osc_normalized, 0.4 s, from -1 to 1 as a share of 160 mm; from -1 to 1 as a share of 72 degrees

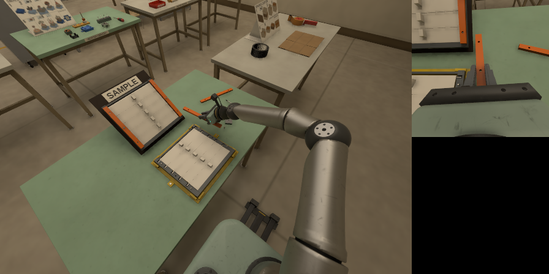R 448 607 68, -8 80 -59, 99 10 0, 19. Base. Camera -11 197 712, 45 38 -81, 64 -77 0

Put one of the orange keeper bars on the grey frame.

[-0.111, -0.540, 0.027, 0.000, 0.000, -0.051, 1.00, 0.000, 0.000, 0.000]
